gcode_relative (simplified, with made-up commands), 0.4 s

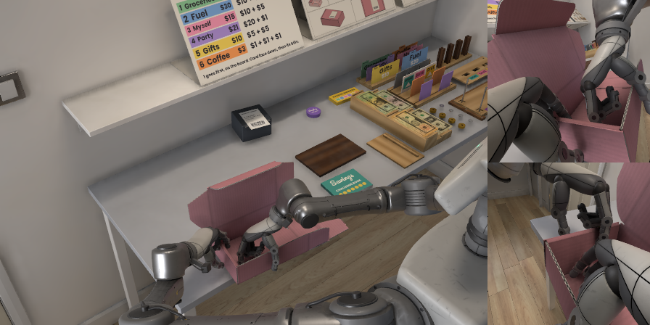R 575 77 25, -36 24 -90, 77 62 -14, 50, tips 11 7 133, 16 98 135, 7 47 80, -11 44 71. L 649 141 53, -7 -46 -88, -58 74 -34, 26, tips 14 -21 134, 17 -80 135, 6 -48 85, -11 -44 71. Base. Camera -199 664 1198, 63 -45 -63, -60 -80 -3

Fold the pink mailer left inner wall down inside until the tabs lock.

T1 G91 G1 X0.0 Y-0.3 Z0.9 A0.0 B0.0 C0.0 S34.7
T1 M100 (thumb) -0.1 -1.5 1.0
T1 M100 (index) 0.4 -1.0 -0.3
T2 G91 G1 X-4.5 Y0.2 Z0.7 A-0.1 B4.7 C7.2 S25.9
T2 M100 (middle) 0.4 -0.5 -1.3
